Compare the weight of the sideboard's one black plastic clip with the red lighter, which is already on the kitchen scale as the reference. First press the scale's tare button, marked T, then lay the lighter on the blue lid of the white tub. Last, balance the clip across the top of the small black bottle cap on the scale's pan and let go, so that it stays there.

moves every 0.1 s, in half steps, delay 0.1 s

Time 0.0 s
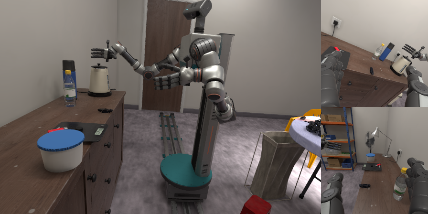C518 R406515559506507400401489493126t500425645i523574647m500574647r477574647e476548640 L503524452402507520515456589126t500576645i523426647m500426647r477426647e599577487

hold
Li500498499r500498499
Li500490495r500490495
Li500486493r500486493
Li500480489r500480489
Li500485491r500485491
Li500487491r500487491
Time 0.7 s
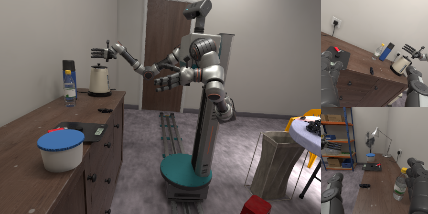C518 R406515559506507400401489493126t500425645i523574647m500574647r477574647e476548640 L503524452402507520515456589126t500576645i523408638m500426647r477408638e599577487

Li500491493r500491493
hold
Lt500499500m500501500
L496504499498498498500t500494500m500506500
L488510497497496493500t500488500m500512500
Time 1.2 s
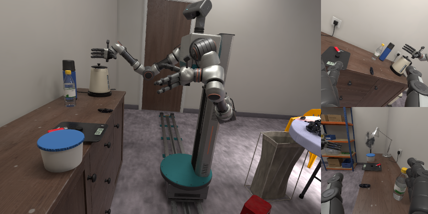C518 R406515559506507400401489493126t500425645i523574647m500574647r477574647e476549640 L503525452402507520515457589126t500575645i523398630m500427647r477398630e599577487

L480516496496494489500t500489500m500512500
L471524494495492485500t500490500m500511500
L465532492494490480500t500492500m500511500
L459534491492488478500m500511500
L457536491491486476500t500494499m500511499
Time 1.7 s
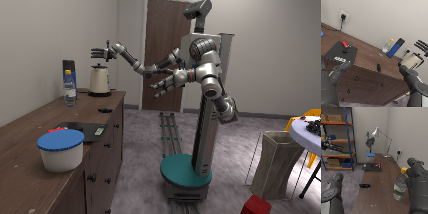C518 R406515559506507400401489493126t500425645i523574647m500574647r477574647e476548640 L495531450403521512503459591097t500560646i523398630m500445647r477398630e599575482

L457536491491486476500t500493499m500511497
L457536491491486476500t500492499m500512492
L457536491491486476500t500492500m500513486
L457536491491486476500t500491499m500512487e462494449
L457538491491486476500t500491496m500510492e453496451
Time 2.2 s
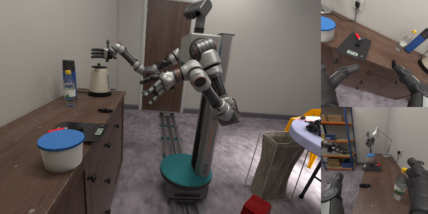C518 R406515559506507400401489493126t500425645i523574647m500574647r477574647e476548640 L483542447410543497483469593068t500551645i523398630m500465636r477398630e596573469

L457538493491486476500t500490493m500503497e449494450
L457536493491486476500t500491490m500503499e444492449
L455536490491486474500t500489487m500502500e439492450
L455536490491486474500t500489490e434490455
L455536490491488476500t500494497m500502500e433490461
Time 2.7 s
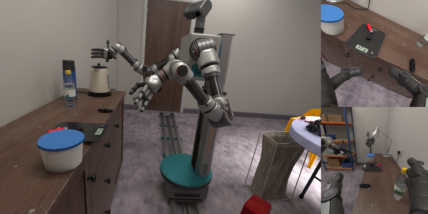C518 R406515559506507400401489493126t500425645i523574647m500574647r477574647e476549640 L471552444423561482464482592044t500534633i523398630m500472631r477398630e582571456

L457536493491488476500t500498503i500501501m500511496r500501501
L457538493491486476500t500505503i500499499m500501500r500499499
L455536492491486476500t500500498e432470453
L455536492493488476500e436452437
L455538490493488476500t500497497e433446439
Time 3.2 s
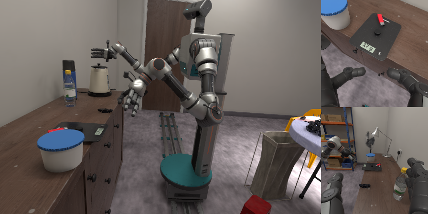C518 R406515559506507400401489493126t500425645i523574647m500574647r477574647e476548640 L459563441442575468451499587039t500532631i523399630m500475631r477399630e563567445

L457536491492488478500t500497499e432450453
L462532494492488480500m500499500e437460468
L470524496495492485500i500498498r500498498e449470481
L480516496498496489500e466480488
L490508498499498494500e481488494
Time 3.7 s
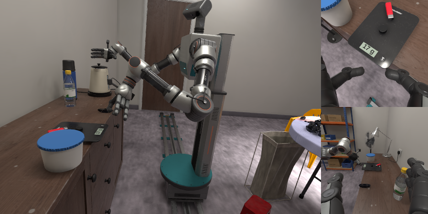C518 R406515559506507400401490493126t500425645i523574647m500574647r477574647e476549640 L450572438460581458444514581037t500529629i523399630m500474631r477399630e547555434

hold
L500500500500500500500
L500500500
hold
L495508495e499494496
L487518485e499482485
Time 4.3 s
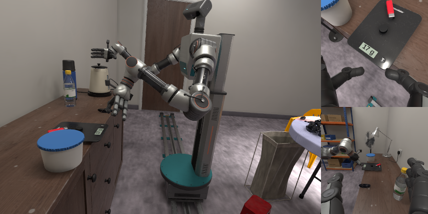C518 R406515559506507400401489493126t500425645i523574647m500574647r477574647e476549640 L449573438462582457443515581037t500529629i523399631m500474631r477399631e544554433

L479530475e497470477
L470542467e493466476
L475544472500500500500e492470480
L487542485e498484489
L495534493e502498498
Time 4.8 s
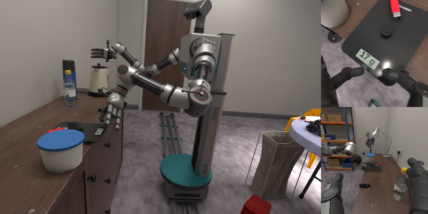C518 R406515559506507400401489493126t500425645i523574647m500574647r477574647e476549640 L443582431462582457443516581037t500529629i523399631m500474631r477399631e543547428

L498522498
L500514500500500500500
hold
hold
hold
L502506500
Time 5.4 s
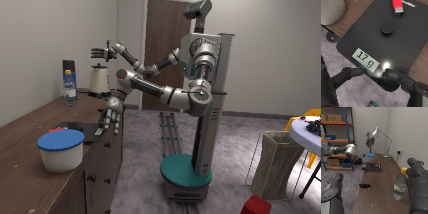C518 R406515559506507400401489493126t500425645i523574647m500574647r477574647e477549640 L442586431462582457443515581036t500528628i523399631m500474631r477399631e543547428

L504492501t500501502
L500476502500500498500
L477462495505498497500
L452456486510494494500
L425468476515492489500t500500499e413478516
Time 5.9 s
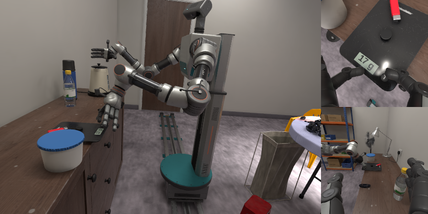C518 R406515559506507400401489493126t500425645i523574647m500574647r477574647e476549640 L439580430464584459442514580037t500529630i523399631m500474631r477399631e541546428

L406482470519490486500e394462518
L399486466519488486500e388454525
L401488466519490488500e388448533
L410488470517492489500e395444539
L423488475514492491500e406440539
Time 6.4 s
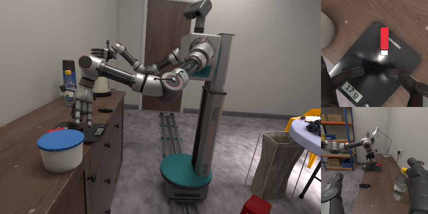C518 R406515559506507400401489493126t500425645i523574647m500574647r477574647e476548640 L415576422479594472436508576037t500528629i523399631m500474631r477399631e513536434

L443492481510494494500e429450534
L464494488505496497500e454462523
L483498494502498498500e477478511
Le493492503
hold
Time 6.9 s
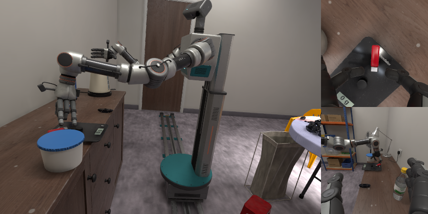C518 R406515559506507400401489493126t500425645i523574647m500574647r477574647e476549640 L404574418485597479433506574037t500528629i523399631m500474631r477399631e495523442

L500500498
hold
hold
L495510497
L490522492500498500500
L484534488
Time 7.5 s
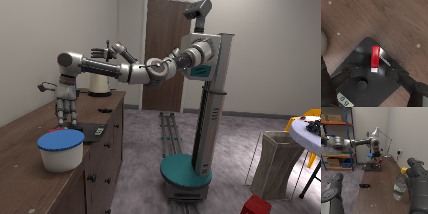C518 R406515559506507400401489493126t500425645i523574647m500574647r477574647e476548640 L404575418485597479433506574037t500528629i523399631m500474631r477399631e495523442

L483540486500498502500e480488516
L488538489
L495532495
L498528498
L500522498
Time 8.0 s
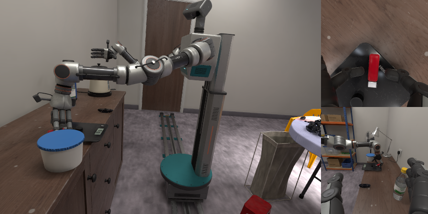C518 R406515559506507400401489493126t500425645i523574647m500574647r477574647e476549640 L400584415485596479432505573037t500528629i523399631m500474631r477399631e491522446

L500512500
hold
hold
Lt500495501i500498498m500505500r500498498
hold
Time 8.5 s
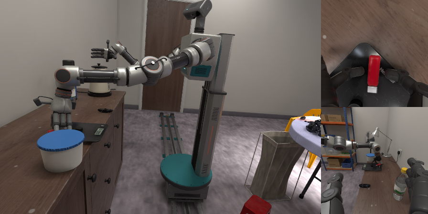C518 R406515559506507400401489493126t500425645i523574647m500574647r477574647e476548640 L400587415484596479432505573037t500528628i523399631m500474631r477399631e490522447

Lm500505500
Lt500497500m500505500
Lt500498500m500505500
Lt500497500
Lt500497500
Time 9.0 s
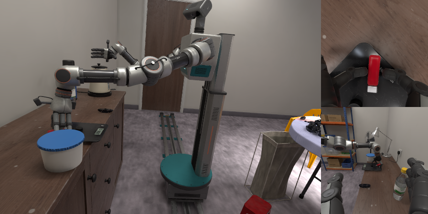C518 R406515559506507400401489493126t500425645i523574647m500574647r477574647e476549640 L400587415484596479432505573025t500523629i523400631m500481631r477400631e490522447

Lt500496500
Lt500500499i500498498m500502499r500498498
Lt500499499i500500499m500505498r500500499
L500494500t500498499i500504503m500506498r500504503
L502482502i500505504r500505504
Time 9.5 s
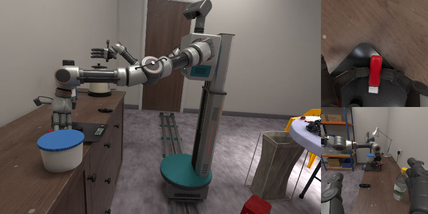C518 R406515559506507400401489493126t500425645i523574647m500574647r477574647e476549640 L400587415484596478432505573019t500521628i523400632m500484630r477400632e490522447

L503468503i500503503r500504503
L505456503m500502500
L503456503i500498498r500498498
L501466504t500499499r500496497
L502480502t500499500i500499499m500502499r500494496
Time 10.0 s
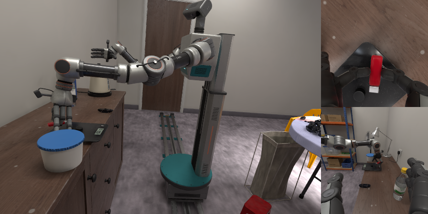C518 R406515559506507400401489493126t500425645i523574647m500574647r477574647e476548640 L401579416484596478432505573018t500521629i523407637m500485631r477410639e493521444

Li500501500r500493495
L500498500i500499500m500501499r500494495
Lt500499500i500498498r500496496
Li500497498r500497497
L503494497i500497498
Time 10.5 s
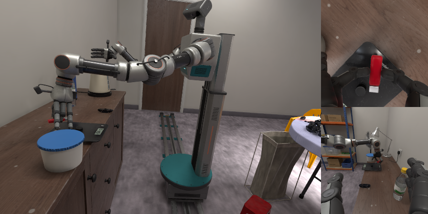C518 R406515559506507400401489493126t500425645i523574647m500574647r477574647e476548640 L401576416484596478432505573019t500521629i523405636m500485631r477404635e493520443

L507482487i500497498m500501500r500495496
L516466473i500498498r500494495
L527450459i500498498
L539444445i500497497
L547448432
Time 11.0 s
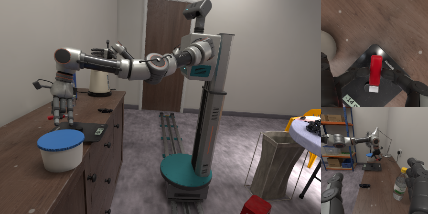C518 R406515559506507400401489493126t500425645i523574647m500574647r477574647e476549640 L405569411484596478432505573019t500521629i523404635m500484631r477402633e496518439

L553460424
L557474418i500495496
L557488414
L560498413
L556506420
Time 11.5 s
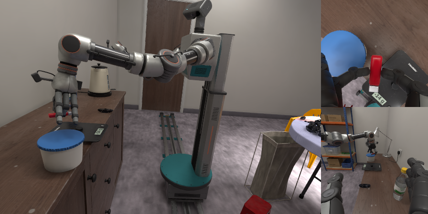C518 R406515559506507400401489493126t500425645i523574647m500574647r477574647e477549640 L419560390484596478432505573019t500521629i523401633m500484631r477402633e507513428

L551514427
L536524446
L519534469
L506536489
L502530498e501520504
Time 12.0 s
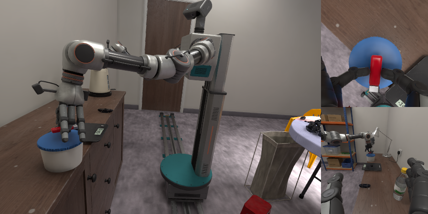C518 R406515559506507400401489493126t500425645i523574647m500574647r477574647e477549640 L431565373484596479432505573019t500521629i523399631m500484631r477402633e514513423

L500520500
hold
L500500500
hold
hold
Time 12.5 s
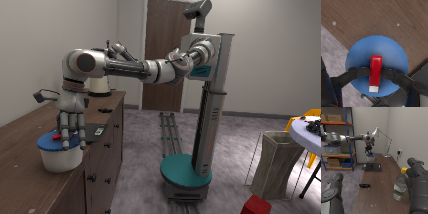C518 R406515559506507400401489493126t500425645i523574647m500574647r477574647e476548640 L431569373484596478432505573019t500521629i523399631m500484631r477402633e514516424

Lt500500499m500501500r500499499
Lt500499500m500501500r500499500
Lt500501500m500499500
Lt500502500m500498500
Lt500503500m500497500r500500501
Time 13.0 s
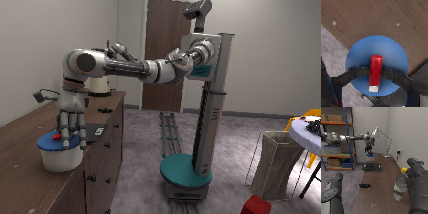C518 R406515559506507400401489493126t500425645i523574647m500574647r477574647e477548640 L431569373484596478432505573020t500521629i523399631m500484631r477402633e514516424

Lt500504500m500497500r500502502
Lt500504500i500499499m500494499r500498499
Lt500502500r500497497
Lr500496496
hold
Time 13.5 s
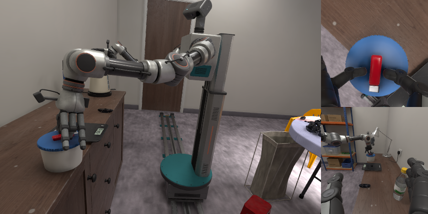C518 R406515559506507400401489493126t500425645i523574647m500574647r477574647e477548640 L431569373484596478432505573030t500525629i523399631m500477631r477402633e514516424

Li500498498
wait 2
Li500497497
hold
L502492502t500504500m500496500
L503476503
L507460516500502502500
L508448541500506502500
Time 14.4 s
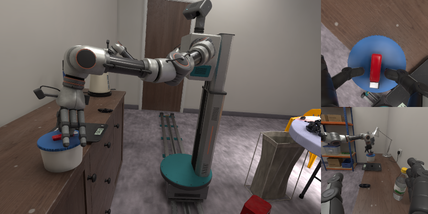C518 R406515559506507400401489493126t500425645i523574647m500574647r477574647e477548640 L432565374484596478432505573037t500528629i523400631m500474631r477402634e515515423

L506454565497510503500
L501474588497514505500
L500492604497518505500
L499502608497518505500
L499506608497518505500
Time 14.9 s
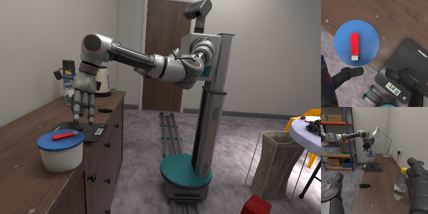C518 R406515559506507400401489493126t500425645i523574647m500574647r477574647e476548640 L432557395477594476441506580039t500529629i523400631m500473631r477402634e526517419

L499510608497520505500
L499516608497520505500
L500520606499520506500e505524505
L498522606498518508500
L498522606496518507500
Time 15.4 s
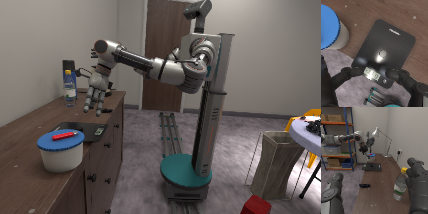C518 R406515559506507400401490493126t500425645i523574647m500574647r477574647e476549640 L432561424467592477455506589039t500529629i523400631m500473631r477402634e531521418

L500524606497520505500
L500524604497518505500
L500524604497518505500
L498524604497518505500
L498524604496518507500
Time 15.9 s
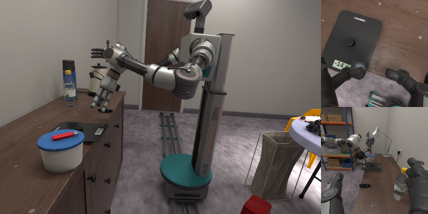C518 R406515559506507400401489493126t500425645i523574647m500574647r477574647e476549640 L431567453458588479471508595039t500529629i523400631m500473631r477402634e527528422

L498524604494518507500
L500524604494518507500
L498524604496520507500e469540540
L499522598497518505500e470540543
L499520588497516505500
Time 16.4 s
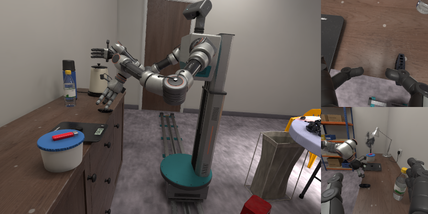C518 R406515559506507400401489493126t500425645i523574647m500574647r477574647e476549640 L430574481449584483487512598039t500529629i523400631m500473631r477402634e518537431

L499516571497512505500
L500510549497508503500
L500506527500506502500
L500502510
L500500502500500500500
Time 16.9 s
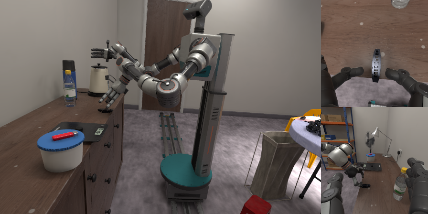C518 R406515559506507400401489493126t500425645i523574647m500574647r477574647e476548640 L430577496445582486495514599039t500529629i523400631m500473631r477402634e513543439

L500500500
hold
L496506499
L490516498
L484528499
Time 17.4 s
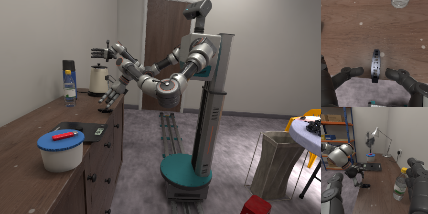C518 R406515559506507400401489493126t500425645i523574647m500574647r477574647e476549640 L429578496445582486495514599039t500529629i523400631m500473631r477402634e512543439

L480538500
L484540501500500498500
L490536500
L496528499
L500524500
